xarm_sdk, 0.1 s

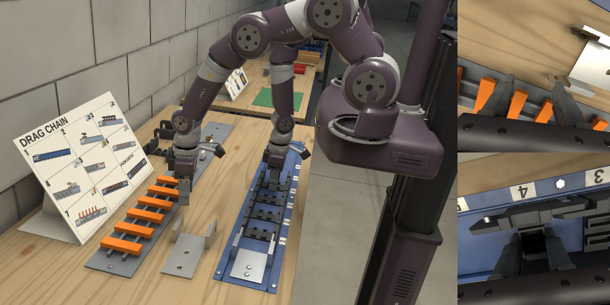R 248 -121 18, 0 0 -100, 0 100 0, 35. L 464 136 80, 0 0 -100, -22 98 0, 56. Base. Camera 163 989 656, 19 -88 -44, -97 -25 7
right.set_servo_cartesian([247.5, -120.9, 17.8, 180.0, 0.1, 179.7])
right.set_gripper_position(320)
left.set_servo_cartesian([464.3, 136.5, 80.4, -179.8, -0.1, -167.4])
left.set_gripper_position(510)
base.move(0.0, 0.0, 0.0)

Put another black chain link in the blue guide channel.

right.set_servo_cartesian([247.6, -120.9, 16.3, 179.9, 0.2, 179.7])
right.set_gripper_position(459)
left.set_servo_cartesian([464.7, 136.6, 80.2, -179.8, -0.1, -167.3])
base.move(0.2, 0.1, 0.0)
